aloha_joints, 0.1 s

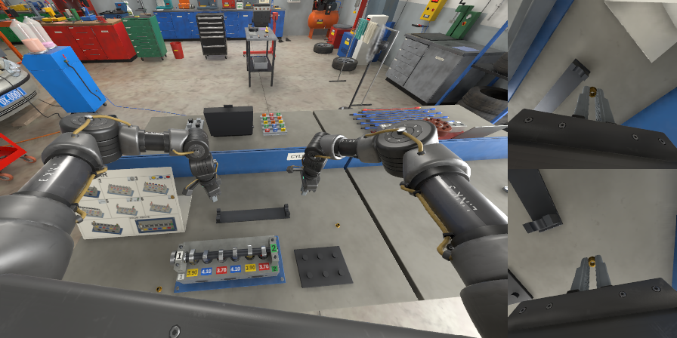R joints 86 10 -128 65 -53 12 -125, 603 -178 66, 0 0 -100, 100 9 0, 12. L joints 83 30 -107 99 -71 -9 109, 497 221 113, -1 0 -100, 76 65 0, 12. Torso joints 909. Base. Camera 132 7 736, 66 7 -75, 11 -99 0
[1.453, 0.523, -1.865, 1.733, -1.240, -0.154, 1.901, 0.11, 1.501, 0.169, -2.233, 1.129, -0.925, 0.205, -2.178, 0.11, 0.909, 0.000, 0.000, 0.000]

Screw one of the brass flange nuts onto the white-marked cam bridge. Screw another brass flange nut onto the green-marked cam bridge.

[1.455, 0.544, -1.863, 1.773, -1.240, -0.170, 1.918, 0.06, 1.512, 0.177, -2.222, 1.177, -0.933, 0.175, -2.151, 0.07, 0.909, -0.031, -0.001, 0.057]
